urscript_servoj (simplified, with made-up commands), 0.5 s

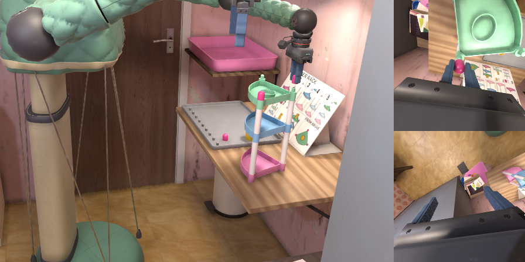R joints -59 85 86 103 93 -116 8, 523 -764 1463, 0 0 -100, 0 100 0, 110. L joints 82 5 -86 75 -99 91 -94, 824 -212 1183, 0 0 -100, -27 96 0, 24. Torso joints 914. Base. Camera 383 -1832 1712, 5 91 -42, 100 -3 5
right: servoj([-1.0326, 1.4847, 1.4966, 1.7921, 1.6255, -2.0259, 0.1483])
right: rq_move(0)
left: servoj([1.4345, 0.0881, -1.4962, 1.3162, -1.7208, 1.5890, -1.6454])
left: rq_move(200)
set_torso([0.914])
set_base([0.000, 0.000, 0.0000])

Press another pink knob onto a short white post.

left: servoj([1.4136, 0.0877, -1.5119, 1.3121, -1.7363, 1.5662, -1.6467])
left: rq_move(255)
